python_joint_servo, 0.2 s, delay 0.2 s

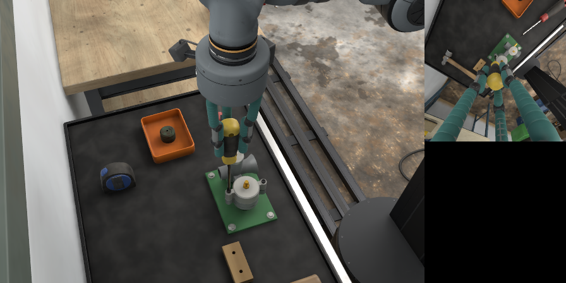R joints -36 42 63 26 -36 110 145, 690 32 1204, 1 -1 -100, -12 -99 1, 31. Torso joints 983. Base. Camera 849 457 1775, -18 -60 -78, -95 32 -2
arm.servo_j([-0.623, 0.737, 1.099, 0.453, -0.631, 1.926, 2.530])
arm.gripper.move(0.031)
torso.move(0.983)
base.move(0.000, 0.000, 0.000)

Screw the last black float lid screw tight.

arm.servo_j([-0.607, 0.719, 1.060, 0.509, -0.619, 1.901, 2.336])
arm.gripper.move(0.000)
